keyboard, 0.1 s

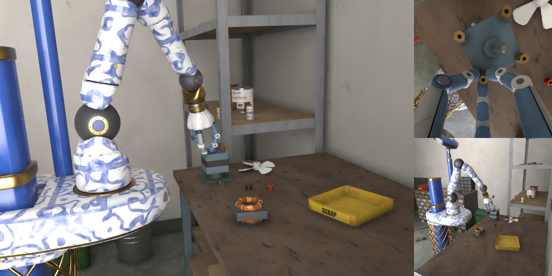R -15 303 1204, 15 96 24, 74 5 -67, 12, tips 0 -14 147, 12 7 147, -12 6 147. Base. Camera 420, -1 21 98, 100 5 0

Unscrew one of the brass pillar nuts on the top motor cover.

> a1 k2 q12 l3 x12 thumb 0 6 -4 index -7 -5 -5 middle 7 -4 -5
